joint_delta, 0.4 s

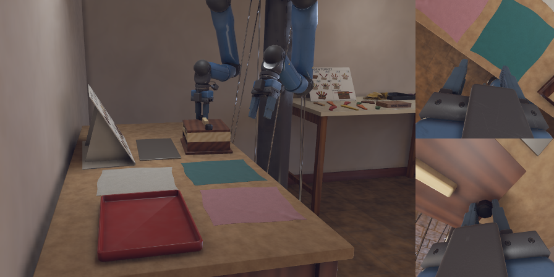R joints -11 -33 133 0 -100 6, 231 -186 117, 0 0 -100, 9 -100 0, 29. L joints 5 -11 131 0 -94 -20, 439 250 209, 44 4 -90, -22 -96 -15, 64. Torso joints 801. Base. Camera 1623 965 460, -76 -61 -24, -63 78 1

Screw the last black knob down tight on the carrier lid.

R500500500500500500517 B500500500
